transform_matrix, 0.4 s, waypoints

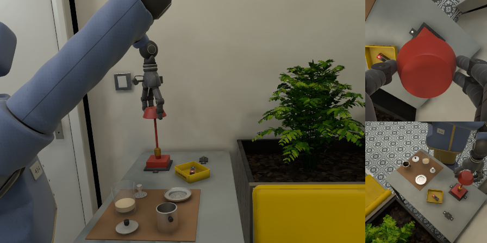R 598 198 1067, 1 0 -100, -11 99 0, 91, tips 0 -57 177, 15 56 178, -15 57 178. Base. Camera 297 -928 1279, 35 91 -22, 93 -37 -6
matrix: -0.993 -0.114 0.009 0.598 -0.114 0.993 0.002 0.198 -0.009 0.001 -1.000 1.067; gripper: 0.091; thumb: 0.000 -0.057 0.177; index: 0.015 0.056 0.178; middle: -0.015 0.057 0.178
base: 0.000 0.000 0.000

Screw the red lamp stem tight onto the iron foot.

matrix: -0.833 0.553 0.009 0.597 0.553 0.833 0.002 0.198 -0.006 0.006 -1.000 1.067; gripper: 0.079; thumb: 0.000 -0.058 0.177; index: 0.015 0.057 0.179; middle: -0.015 0.058 0.178
